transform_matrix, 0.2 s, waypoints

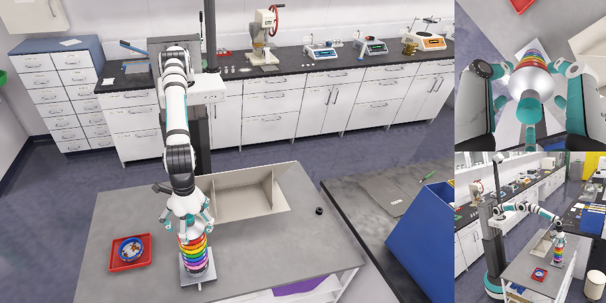R 810 -54 276, 5 -1 -100, 0 100 -1, 98, tips 0 -58 146, 55 -17 146, 33 46 146, -33 46 146, -54 -17 146. Base. Camera 1287 -45 943, -75 17 -64, 23 97 -1
matrix: -0.999 0.000 0.052 0.810 0.000 1.000 -0.006 -0.054 -0.052 -0.006 -0.999 0.276; gripper: 0.098; thumb: 0.000 -0.058 0.146; index: 0.055 -0.017 0.146; middle: 0.033 0.046 0.146; ring: -0.033 0.046 0.146; little: -0.054 -0.017 0.146
base: 0.000 0.000 0.000

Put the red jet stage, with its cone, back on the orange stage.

matrix: -0.999 0.000 0.050 0.810 0.000 1.000 -0.007 -0.053 -0.050 -0.007 -0.999 0.325; gripper: 0.115; thumb: 0.000 -0.066 0.146; index: 0.063 -0.021 0.146; middle: 0.039 0.053 0.146; ring: -0.039 0.053 0.146; little: -0.062 -0.019 0.146
